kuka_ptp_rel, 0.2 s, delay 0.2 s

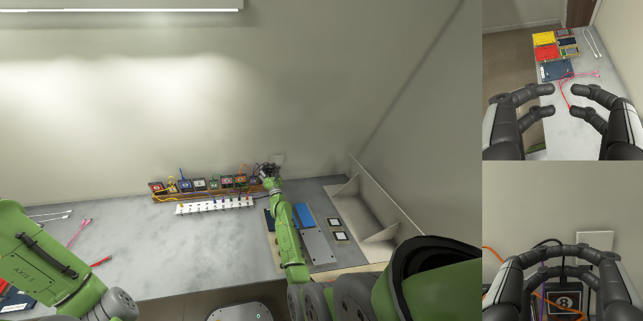R joints 6 7 -11 95 135 -7 -42, 680 -241 196, 100 -3 9, -3 -100 0, 0, tips 18 -4 129, 18 5 129, -18 8 131, -18 -7 131. L joints 45 -9 59 95 32 -137 160, 355 589 327, 16 62 -77, 97 -26 0, 21, tips 18 18 131, 18 -18 130, -18 -18 131, -18 18 131. Torso joints 805. Base. Camera 112 -11 806, 71 -11 -69, -15 -99 0

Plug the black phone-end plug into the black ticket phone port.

R: PTP_REL {A1 0.00, A2 -0.09, A3 0.20, A4 0.09, A5 -1.52, A6 0.10, A7 1.47}
L: PTP_REL {A1 0.09, A2 -0.08, A3 0.02, A4 0.09, A5 0.06, A6 0.01, A7 -0.04}
L: GRIP(20.4)
